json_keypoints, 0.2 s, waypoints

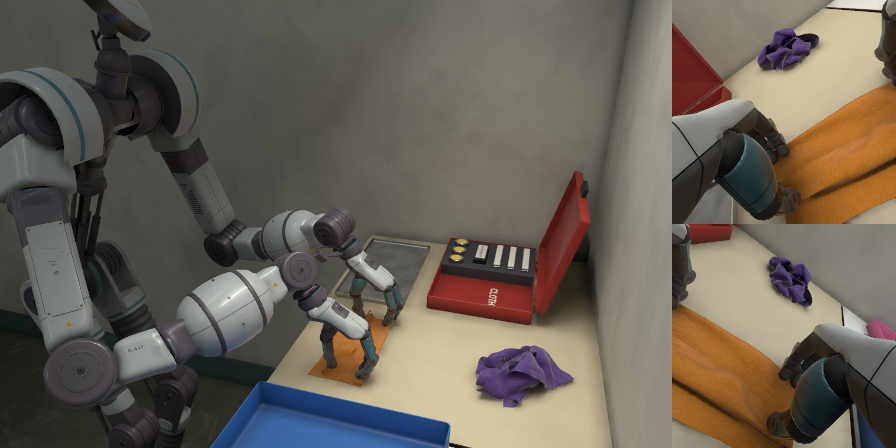R 642 -41 22, -1 0 -100, 100 1 -1, 48, tips 22 25 153, 30 93 154, 6 93 154. L 643 176 22, -2 0 -100, -100 0 2, 46, tips 21 -25 153, 30 -92 155, 6 -92 154. Base. Camera 974 -1063 802, -30 87 -38, 94 33 0
{"right": {"points": [643.3, -40.9, 141.6, 607.9, -41.7, 22.0, 675.9, -41.0, 21.2], "thumb": [21.6, 24.7, 153.4], "index": [29.6, 93.3, 154.5], "middle": [5.9, 92.7, 154.3]}, "left": {"points": [644.7, 175.4, 141.8, 609.7, 175.5, 22.3, 676.0, 175.6, 21.2], "thumb": [21.4, -25.5, 153.1], "index": [29.8, -92.5, 154.6], "middle": [6.0, -92.0, 154.2]}, "base": [0.0, 0.0, 0.000]}

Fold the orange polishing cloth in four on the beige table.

{"right": {"points": [641.0, -40.8, 139.6, 601.2, -41.9, 20.3, 676.5, -41.1, 19.0], "thumb": [21.6, 20.4, 153.3], "index": [29.6, 95.2, 154.6], "middle": [5.9, 94.9, 154.3]}, "left": {"points": [643.4, 175.1, 140.6, 604.1, 175.0, 21.3, 678.0, 175.3, 19.9], "thumb": [21.4, -21.8, 153.1], "index": [29.8, -93.9, 154.6], "middle": [6.0, -95.4, 154.2]}, "base": [0.2, 0.0, 0.000]}
